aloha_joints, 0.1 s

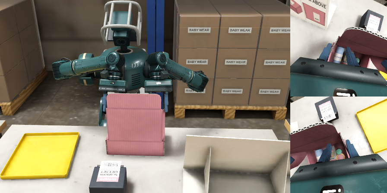R joints 111 12 -82 77 -104 99 73, 564 -31 207, 52 -10 -85, -18 -98 1, 46. L joints 95 29 -58 87 -116 106 50, 578 165 209, 52 2 -85, 5 -100 0, 46. Torso joints 207. Base. Camera 1671 96 827, -89 1 -45, 2 100 -1
[1.659, 0.507, -1.020, 1.514, -2.020, 1.851, 0.872, 0.42, 1.934, 0.203, -1.426, 1.345, -1.821, 1.720, 1.268, 0.42, 0.207, 0.000, 0.000, 0.000]

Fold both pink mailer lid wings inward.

[1.668, 0.515, -1.032, 1.477, -1.958, 1.851, 0.827, 0.27, 1.919, 0.215, -1.408, 1.326, -1.776, 1.725, 1.214, 0.26, 0.212, 0.000, 0.000, 0.000]
